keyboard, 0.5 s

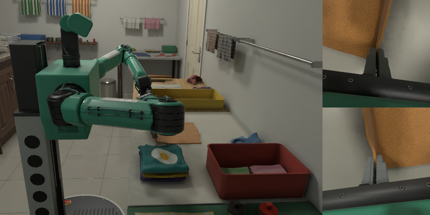R -12 576 1178, 20 92 34, 97 -24 9, 3. L -29 577 1392, 27 92 -29, -96 25 -10, 3. Base. Camera 610, 1 34 94, 100 -3 0

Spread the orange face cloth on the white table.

R> w1 j1 z17 L> s1 z17
